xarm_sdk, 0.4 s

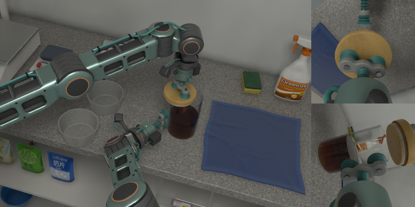R 690 189 1060, 97 26 0, 0 0 100, 0. L 741 200 1152, 0 0 -100, -1 100 0, 0. Camera 181 -504 1981, 40 59 -71, 87 -49 8
right.set_servo_cartesian([689.7, 189.0, 1059.9, 90.1, -0.1, 105.2])
right.set_gripper_position(0)
left.set_servo_cartesian([741.5, 200.4, 1152.1, 179.9, -0.1, -179.6])
left.set_gripper_position(0)

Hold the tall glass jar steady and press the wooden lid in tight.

right.set_servo_cartesian([707.5, 188.0, 1059.8, 90.1, -0.1, 105.2])
right.set_gripper_position(850)
left.set_servo_cartesian([741.2, 200.2, 1152.6, 179.8, -0.1, -179.7])
